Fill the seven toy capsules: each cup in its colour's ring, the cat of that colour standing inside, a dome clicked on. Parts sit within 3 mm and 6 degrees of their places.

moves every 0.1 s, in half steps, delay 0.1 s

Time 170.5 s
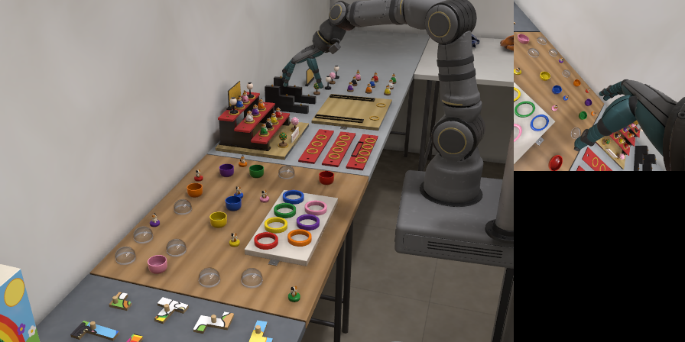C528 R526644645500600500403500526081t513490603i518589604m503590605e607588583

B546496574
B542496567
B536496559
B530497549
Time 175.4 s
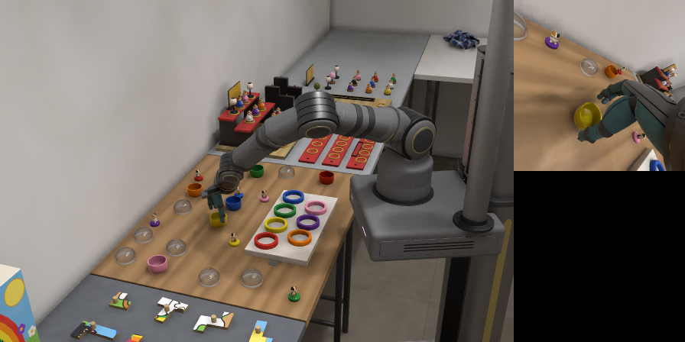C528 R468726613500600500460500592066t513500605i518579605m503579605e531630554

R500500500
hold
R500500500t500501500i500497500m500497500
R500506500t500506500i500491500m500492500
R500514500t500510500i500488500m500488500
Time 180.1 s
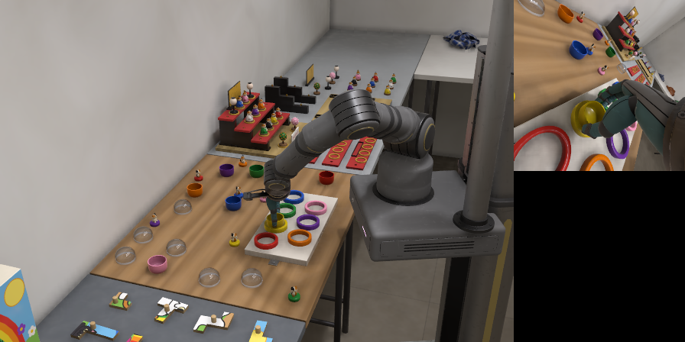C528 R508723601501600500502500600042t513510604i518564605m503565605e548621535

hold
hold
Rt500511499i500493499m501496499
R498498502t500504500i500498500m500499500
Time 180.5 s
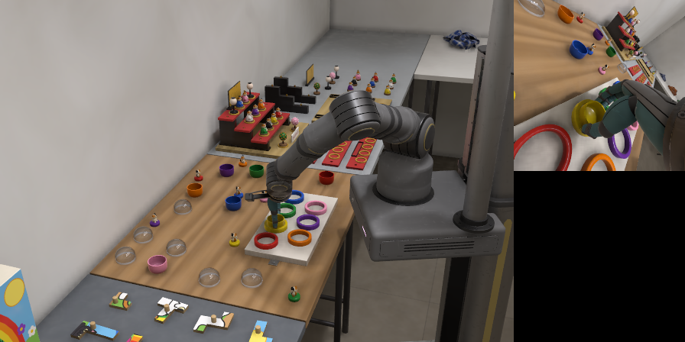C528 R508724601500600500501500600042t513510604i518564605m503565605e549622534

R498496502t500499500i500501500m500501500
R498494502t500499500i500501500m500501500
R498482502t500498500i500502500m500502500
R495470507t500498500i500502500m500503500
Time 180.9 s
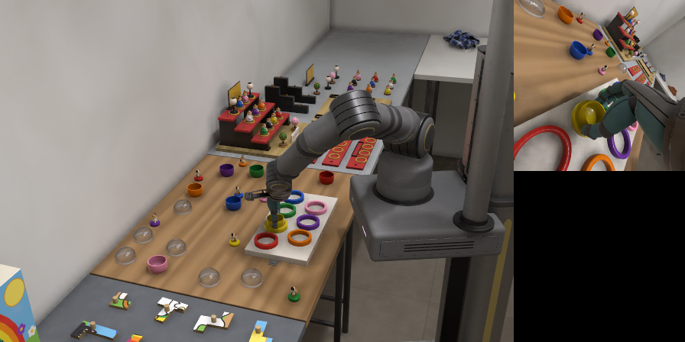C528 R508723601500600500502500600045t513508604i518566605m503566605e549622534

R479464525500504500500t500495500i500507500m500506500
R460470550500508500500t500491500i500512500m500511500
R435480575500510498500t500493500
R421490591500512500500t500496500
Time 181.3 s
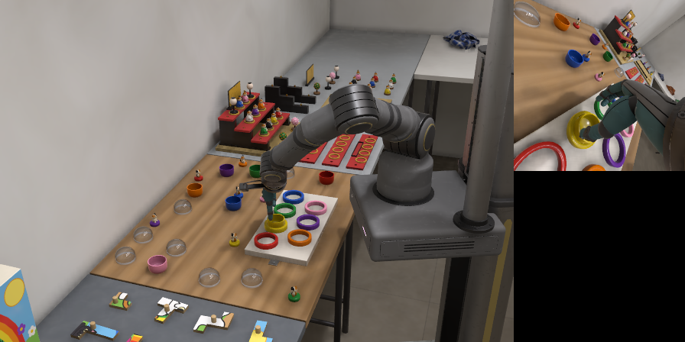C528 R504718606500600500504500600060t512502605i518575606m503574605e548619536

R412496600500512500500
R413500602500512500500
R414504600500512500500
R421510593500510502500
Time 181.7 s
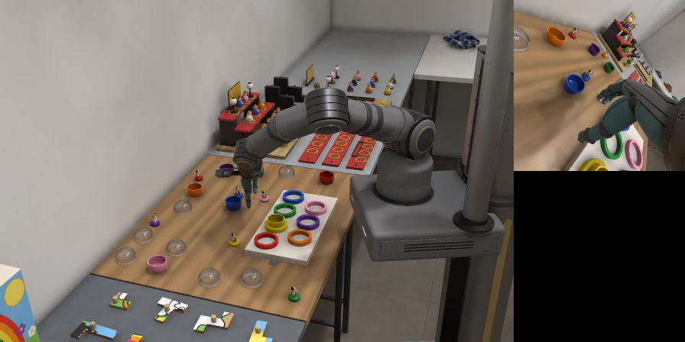C528 R489717622501600500511500599066t512500605i518578606m503578605e536625548

R435520575500510502500
R453528555
R472522532
R488512516500502502500
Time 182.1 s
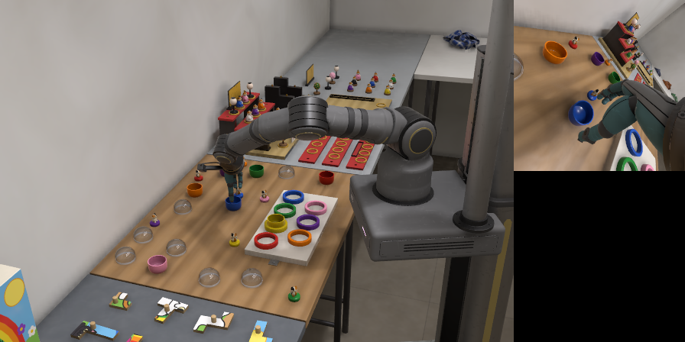C528 R479721634501600500517500599066t512500605i518578606m503578605e527634561

R497502504
hold
hold
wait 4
R502518500t500505500i500495500m500494500
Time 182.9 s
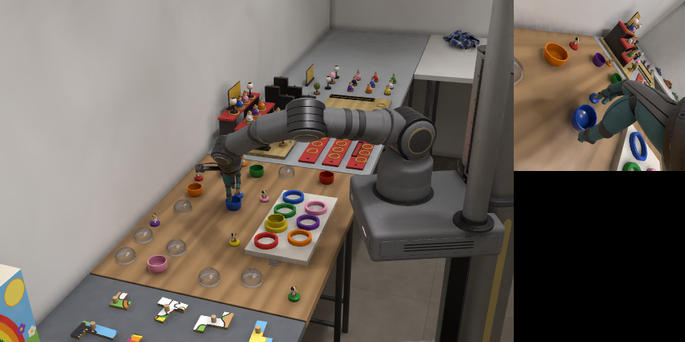C528 R478722635500600500517500598066t512500605i518578606m503578605e526636563

R502536502t500511500i500490500m500489500
R502544502t500511500i500489500m500488500
R500536502t500511500i500490500m500495500
R500520500t500503500i500495500m500495500
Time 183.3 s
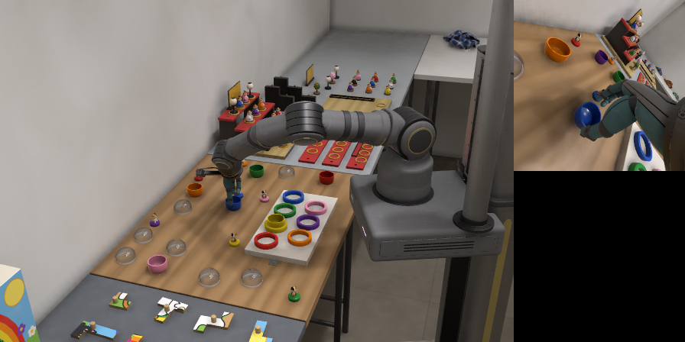C528 R478726635500600500517500599049t512508605i518570606m503569605e525638563

R500510500t500499500i500499500m500499500
R500504500t501504500i500497500m500498500
Rt501511499i500494499m501498499
Rt501514498i500492499m501497499
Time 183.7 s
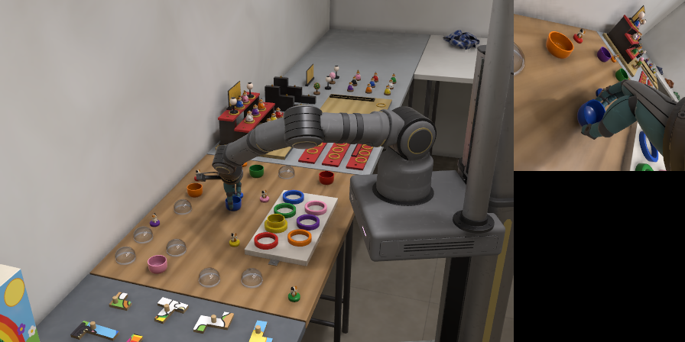C528 R478729635500600500517500598045t512509605i518567606m503566605e525640563

hold
Rt501514498i499490498m500494499
hold
hold
R502478500500502500500
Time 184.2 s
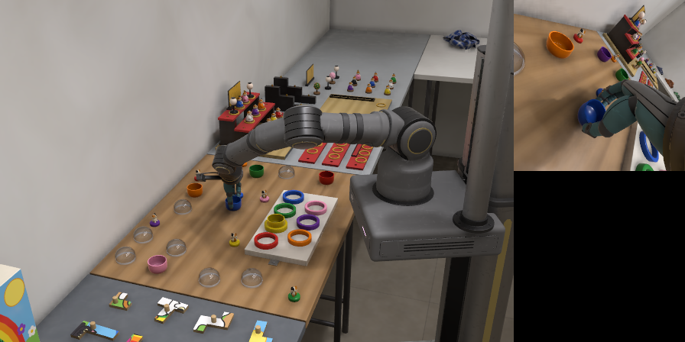C528 R478729635500600500517500598042t513511604i518566605m503565605e525640563

R508456501502508500500
R531438502502518500500
R559436506500530500500
R592450508500536498500
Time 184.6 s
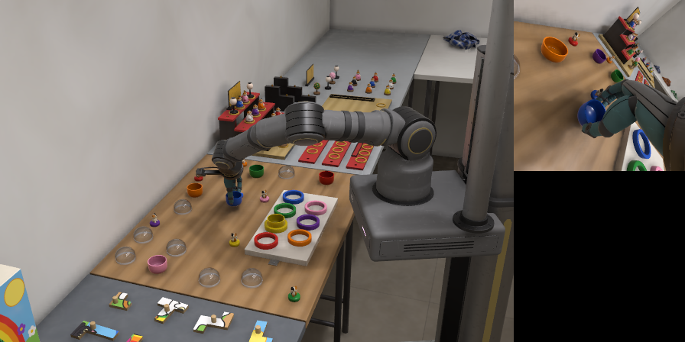C528 R480723635500600500521500598042t513511604i518566605m503565605e526637562

R614466509500542500500
R626484510500542498500
R630494509500544500500
R626500510500542498500
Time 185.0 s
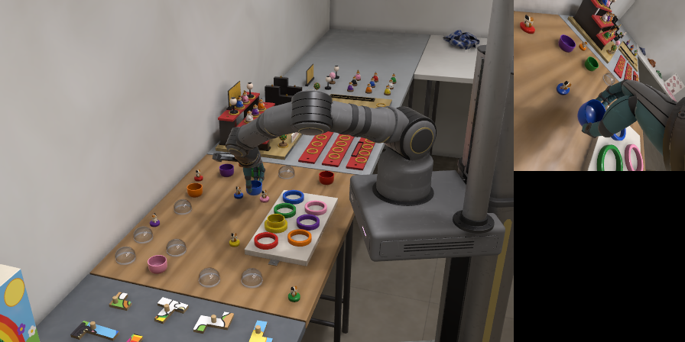C528 R497717637500600500542500591042t513511604i518566605m503565605e529629559

R618506509500540498500
R598512507500534498500
R575518506500526498500
R545514504500516500500
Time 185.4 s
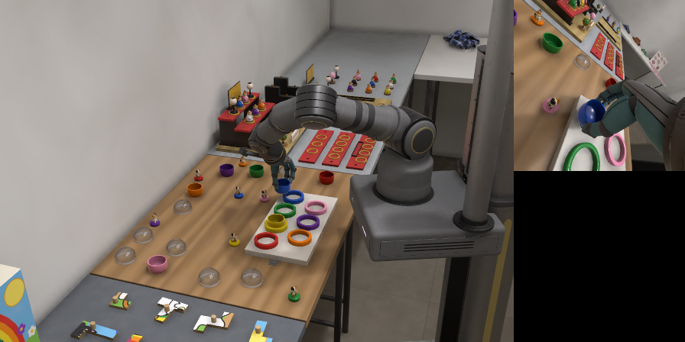C528 R515717638500600500560500580042t513511604i518566605m503565605e531626558

hold
R506502501
hold
hold
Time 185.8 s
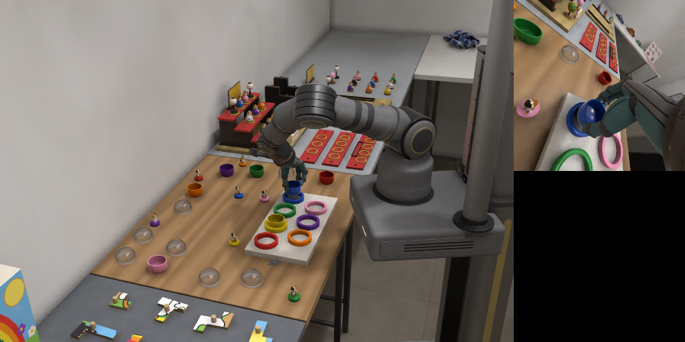C528 R523719639500600500568500574042t513511604i518566605m503565605e531626559

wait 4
R498512502491500491500
R498522502484500482500
R497524504
R495514505495500493500
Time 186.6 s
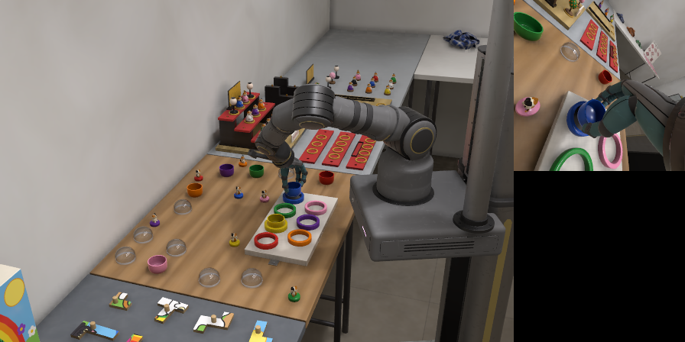C528 R523721639504600496568500574042t513511604i518566605m503565605e529627561

R498508500507500507500
R504508497514500516500t500514498i500491499
R505510495
R504510497507500509500
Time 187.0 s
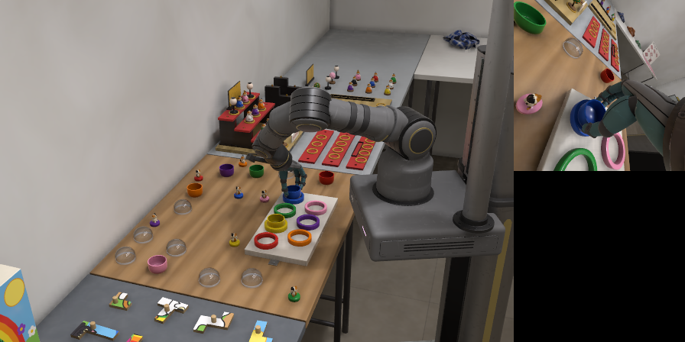C528 R522723639504600497568499574042t513511604i518566605m503565605e529629561

hold
hold
hold
Rt500511499i499493500m500496500
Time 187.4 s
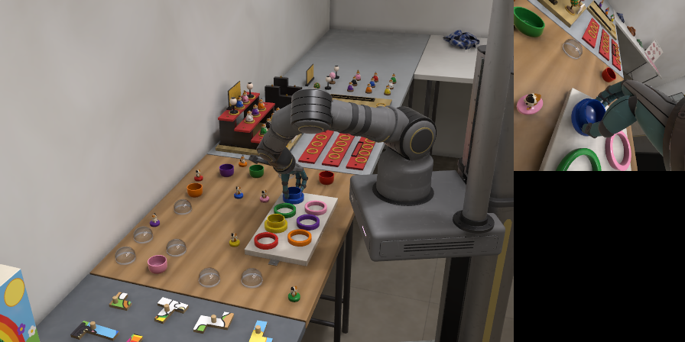C528 R523724638500600500568500574042t513511604i519566605m503565605e529629560

R500498500t500504500i500498500m500499500
R500496500t500499500i500501500m500501500
R500494500t500499500
R500482500t500498500i500502500m500502500
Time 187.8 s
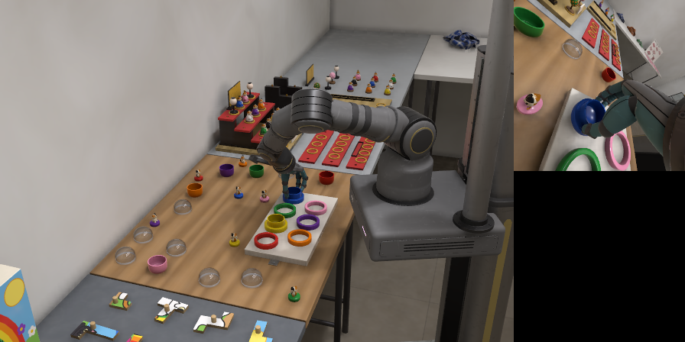C528 R523724638500600500568500574044t512510605i519567606m503566605e529629560

R503470506t500498500i500502500m500502500
R519466522500502500500t500495500i500506500m500506500
R538470545500504500500t500491500i500510500m500511500
R560480569500508500500i499509500
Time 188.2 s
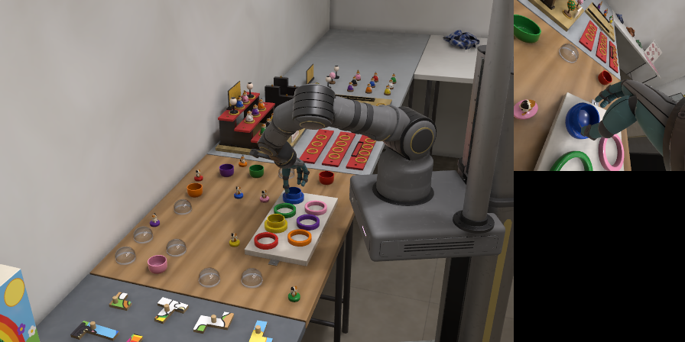C528 R524720640500600500568500573052t512506605i519571606m503570605e530626559

R574488585500508500500
R581494594500508500500
R583498596500508500500
R581504592500508500500
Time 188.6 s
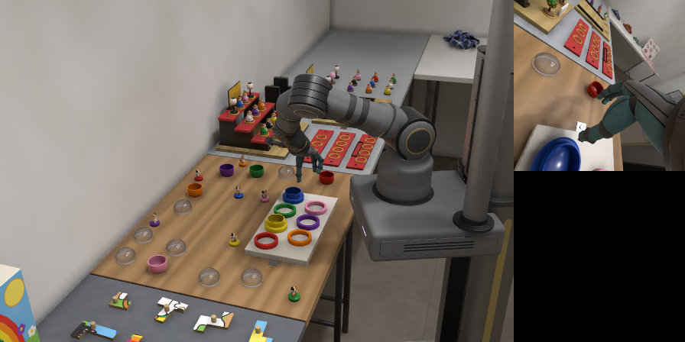C528 R536718654500600500571500570066t512500605i518578606m503578605e529624570

R576508587502508500500
R562518571502506500500
R545524553502506500500
R526520529
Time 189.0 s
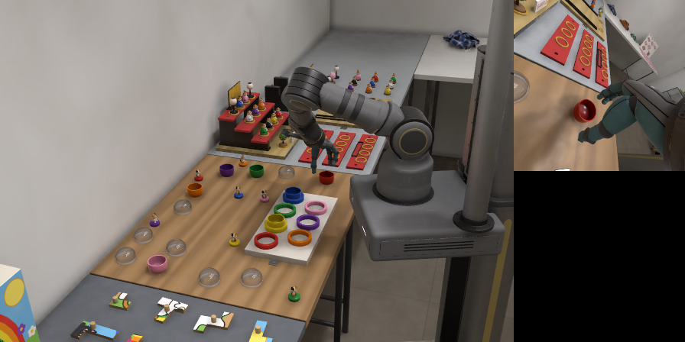C528 R548719668500600500574500567066t512500605i518578606m503578605e528625584

hold
hold
R500500500
hold
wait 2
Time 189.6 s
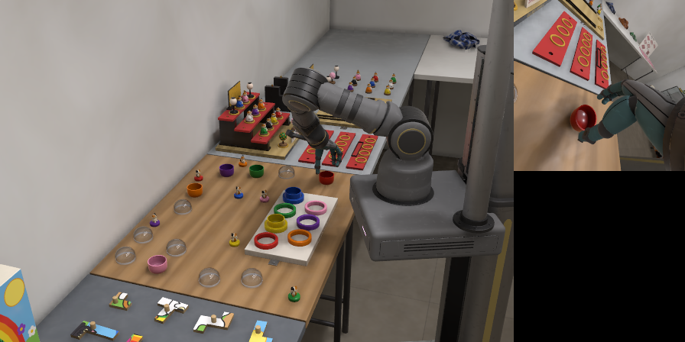C528 R551722671500600500575500566066t512500605i518578606m503578605e528627589

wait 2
R500518500t500505500i500495500m500494500
R500536498t500511500i500490500m500489500
R500544498t500511500i500489500m500488500
R498536500t500511500i500490500m500495500
R498520500t500503500i500496500m500495500
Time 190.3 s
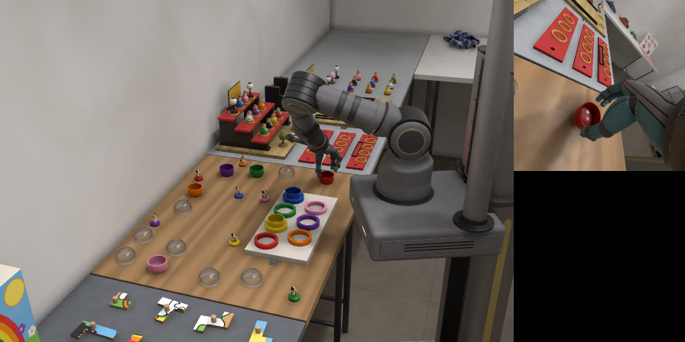C528 R551726671500600500575500566049t512508605i518570606m503569605e527630590

Rt500499500i500499500m500499500
Rt501504499i500496499m500498499
Rt501511499i500493499m501497499
Rt501514498i500492499m501496499
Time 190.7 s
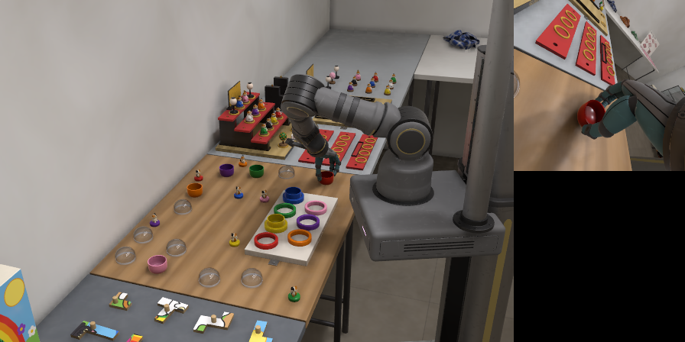C528 R551729670500600500575500566043t513511604i518566605m503566605e527632591

hold
Rt501514498i500490499m500494499
R500500500
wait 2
R500478500498496500500
R497454496498492500500
R489428481498484500500
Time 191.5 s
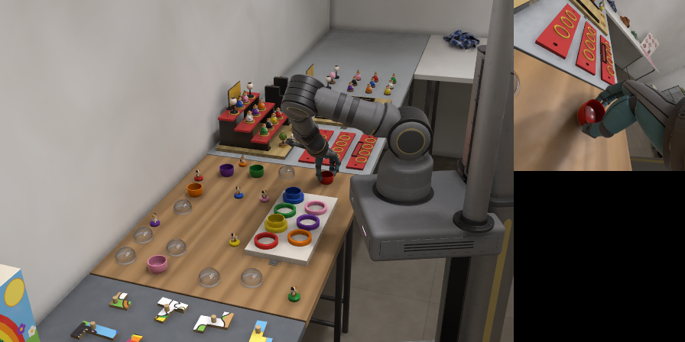C528 R551728670500600500575500566042t513511604i518566605m503565605e527631591

R476420459500476500500
R458436429500468500500
R445460402500464500500
R436484385500464500500
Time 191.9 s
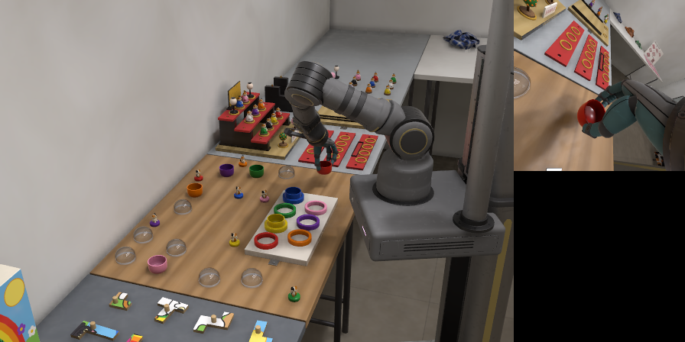C528 R548716665500600500566500575042t513511604i518566605m503565605e530620582

R434494380500464500500
R434498380500464500500
R432500380498462500500
R432500380498462498500
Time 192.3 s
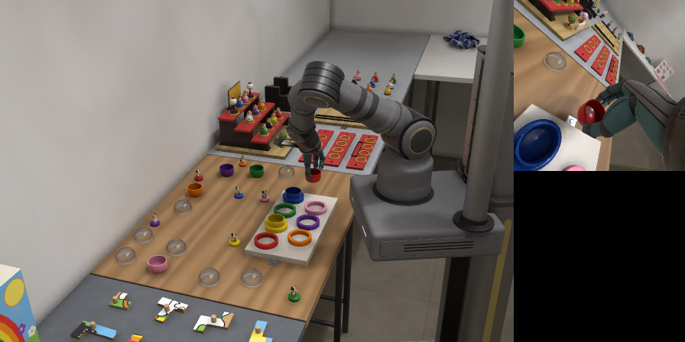C528 R537714645500600500549500587042t513511604i518566605m503565605e535615562

R432500380498462498500
R432500382500462500500
R432500382500462500500
R432500380500464500500
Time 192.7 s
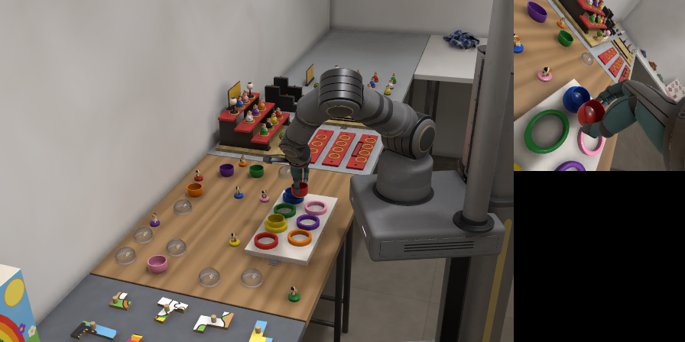C528 R525714625500600500528500596042t513511604i518566605m503565605e544614546

R432500380498464500500
R432500380498464500500
R434500382498462500500
R434502386498464500500
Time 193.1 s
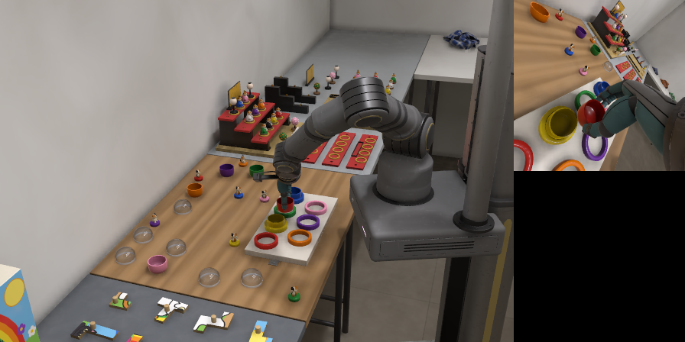C528 R514714604500600500507500600042t513511604i518566605m503565605e554615534

R440508395498466500500
R453522417500472500500
R466532442500476500500
R482528468
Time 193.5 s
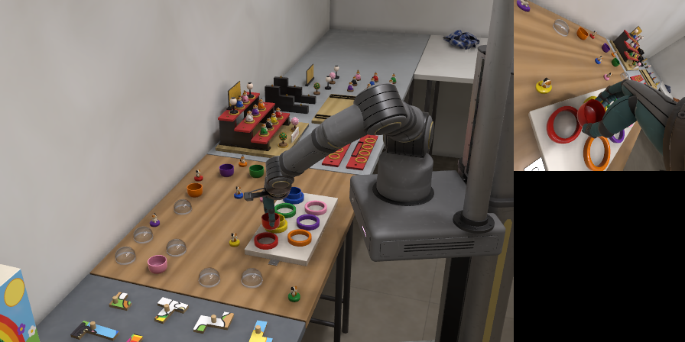C528 R504715586500600500487500599042t513511604i518566605m503565605e560617529

hold
hold
Rt502514498i499491498
hold
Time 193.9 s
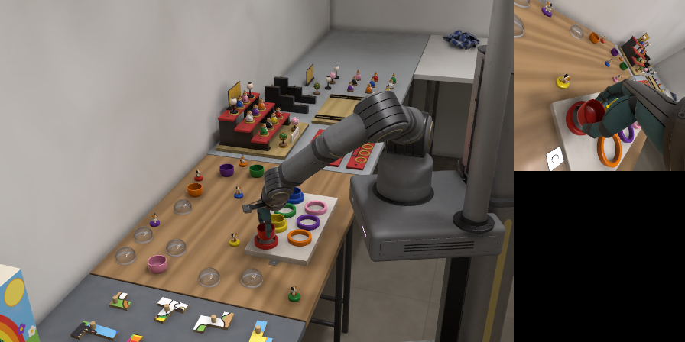C528 R502719582500600500481500598042t513511604i518566605m503565605e560620527

hold
hold
hold
hold
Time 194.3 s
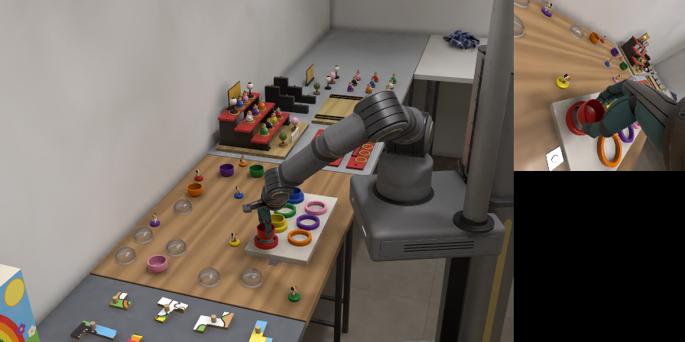C528 R502719582500600500481500598042t514511604i518566605m503565605e560620527

hold
hold
R498498502
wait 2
R496512503502498488500
R494524503503498477500t500515498m500496499
R490524503
R492516501501500492500
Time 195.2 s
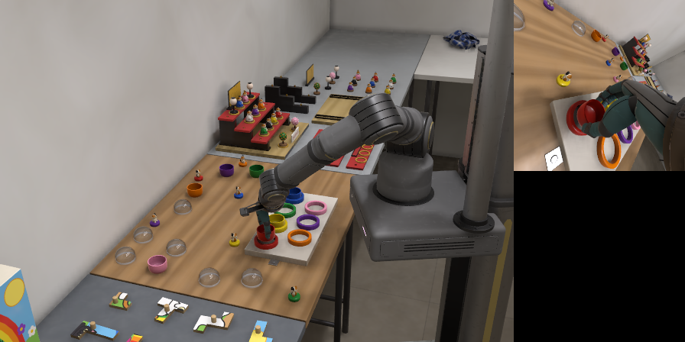C528 R501721582508600501480500598042t513511604i518566605m503565605e558621528

R498508502499500510500
R504508501497500521500
R506508503496500519500
R504510503
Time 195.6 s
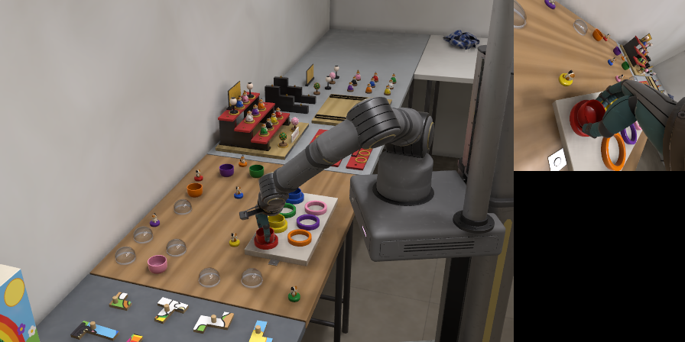C528 R501723582503600501480500598042t513511604i518566605m503565605e557623527

R502508502
hold
hold
hold
R500498502t500507500i500495500m500498500
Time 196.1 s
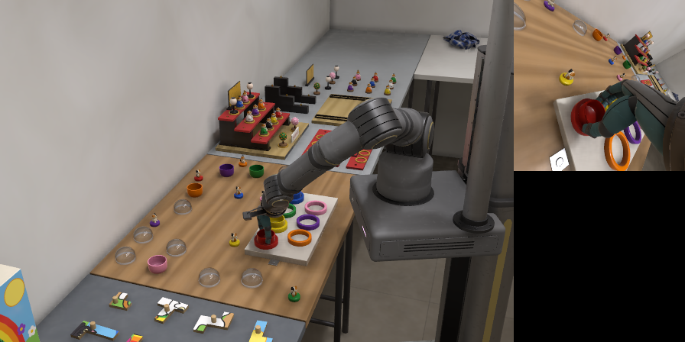C528 R501724582500600500480500598042t513511604i518566605m503565605e557623527

R500496502t501500500i500499500m500499500
Rt500499500i500501500m500501500
R498492502t500499500i500502500m500502500
R498482500500498500500t500499500i500503500m500503500
R492468499500496500500t500498500i500503500m500503500
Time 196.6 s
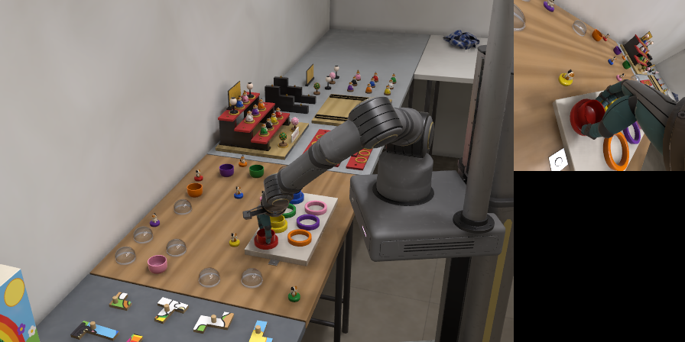C528 R501723582500600500480500598046t513509605i518568605m503567605e558623527

R467464492500488500500t500493500i500508500m500509500
R435470482500478500500t500491500i500509500m500510500
R400482473500468500500t500493500
R379490468500462500500i500504500m500504500
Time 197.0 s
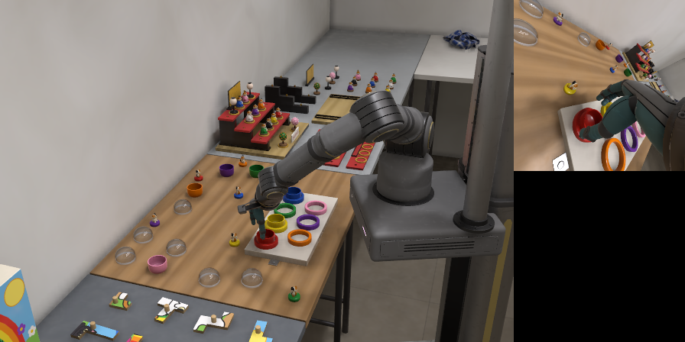C528 R495718580500600500472500596061t513502605i518576605m503576605e558620528

R366494463498458500500
R362496462498458502500
R362498462498456502500
R362500462500456502500
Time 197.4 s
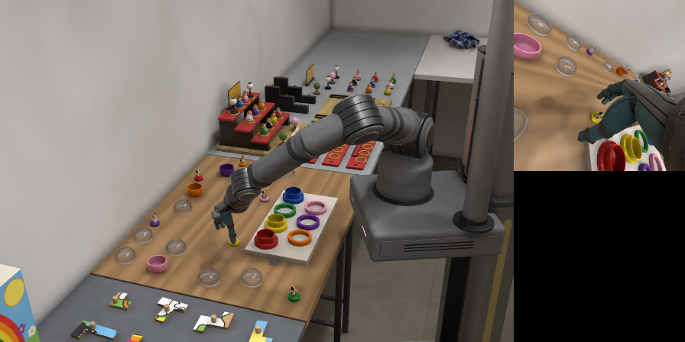C528 R473717574501600500451500587066t513500605i518579605m503578605e550623532

R362500462500456502500
R362500462498456502500
R368504463498458502500
R377510468498460500500
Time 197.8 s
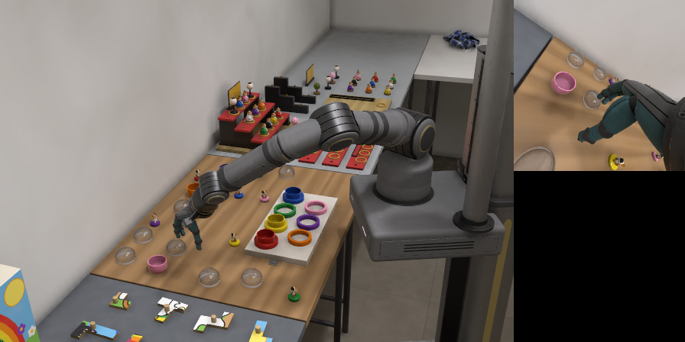C528 R450717567500600500430500572066t513500605i518579605m503578605e539630539

R400520473498466500500
R425526480498474502500
R456522488498484502500
hold
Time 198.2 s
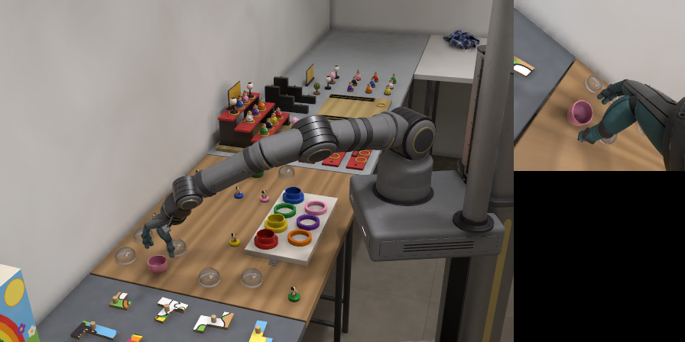C528 R433720562500600500418500557066t513500605i518579605m503578605e529641550

hold
hold
R500500502
hold
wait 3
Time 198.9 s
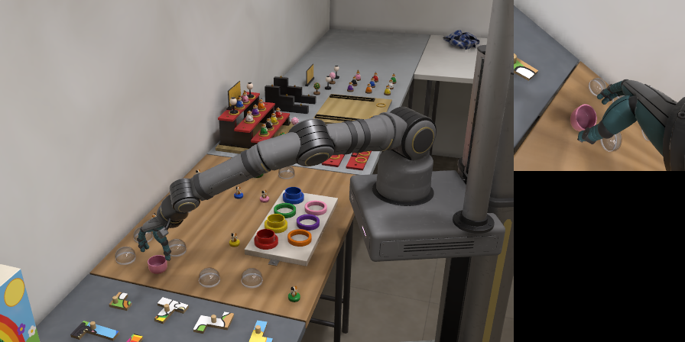C528 R432721562500600500417500556066t513500605i518579605m503578605e528644551

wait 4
R502518502t500505500i500494500m500494500
R502534502500498500500t500511500i500488500m500489500
R502542502t500512500i500488500m500488500
R500534500t500511500i500495500m500495500
R500520500t500503500i500496500m500495500
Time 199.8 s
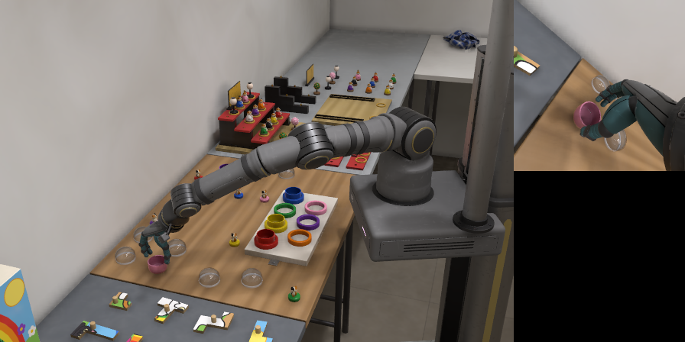C528 R432726562500600500417500555048t513508605i518569605m503569605e528647552

Ri500498500m500499500
Rt500505499i500494499m501497499
Rt501512499i499492499m501496499
Rt501514498i499492499
Rt501515498i499491499m500495499
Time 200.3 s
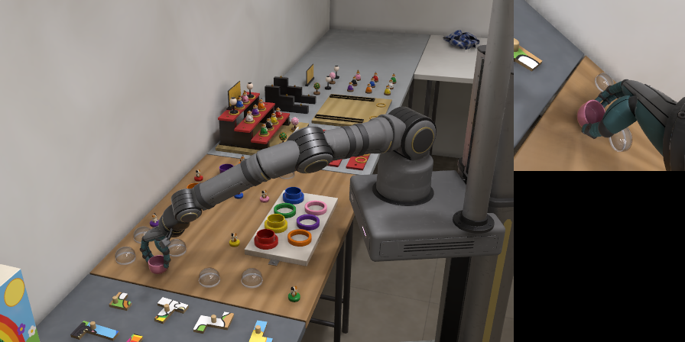C528 R432728562500600500417500555042t513511604i518566605m504566605e527649552

Rm500494499
Ri500490499
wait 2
R500478502500504500500
R505456505500510500500
R522432515500520500500
R546426528500530500500
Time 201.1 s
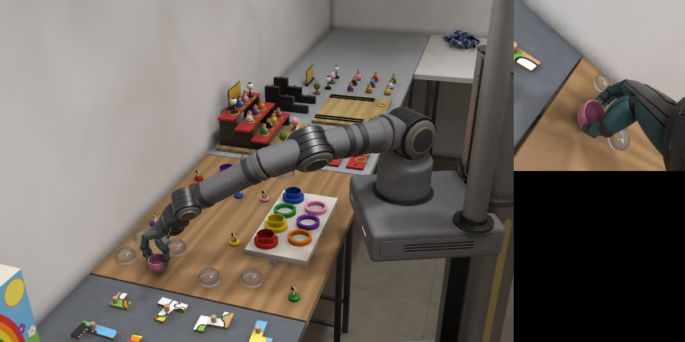C528 R432726562500600500418500557042t513511604i518565605m503565605e528647551

R576436542500540500500
R596454554500544500500
R611476562500546500500
R616488567502548498500
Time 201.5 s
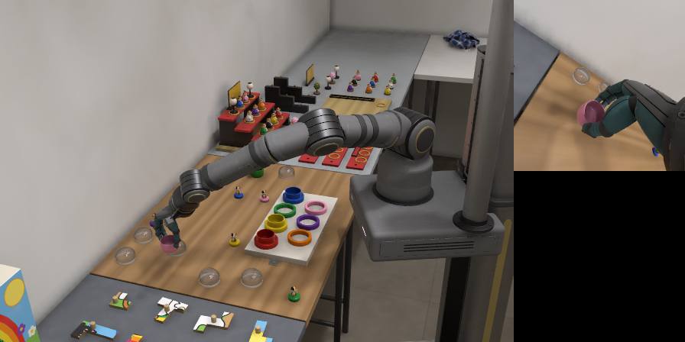C528 R443715568499600499430500572042t513511604i518565605m503565605e534634545

R618496569502548498500
R618498569502548498500
R618500569500548500500
R618500567500548500500
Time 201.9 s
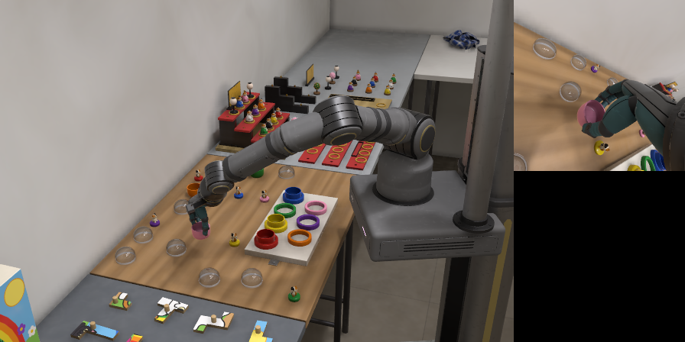C528 R459714577500600500449500586042t513511604i518565605m503565605e541626539

R618500567500548498500
R618500567500548498500
R618500567502548498500
R616500567502548498500
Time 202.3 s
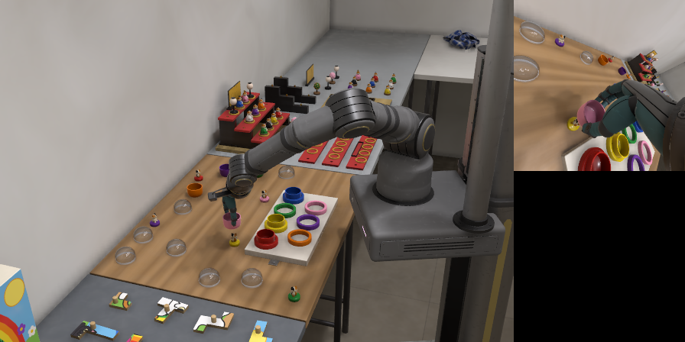C528 R482714590499600499478500598042t513511604i518565605m503565605e547621536

R616500567500546498500
R616500567500546498500
R616500567500546500500
R616500567502548500500
